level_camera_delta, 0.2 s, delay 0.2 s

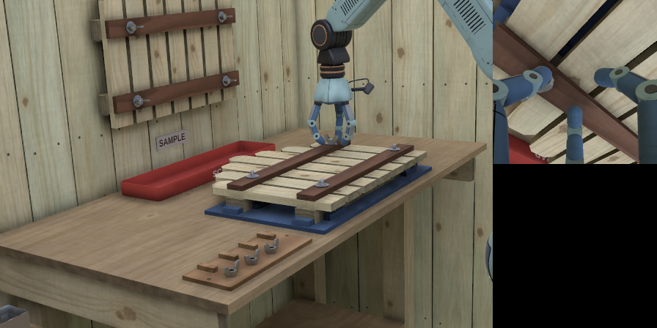R 194 378 1743, 0 100 0, -36 0 -93, 49, tips 0 -35 147, 27 15 147, -27 15 146. Base. Camera 467, -1 24 97, 100 6 0

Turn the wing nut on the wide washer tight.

R465501509500500500497t500504499i500500500m500500500 B500500500
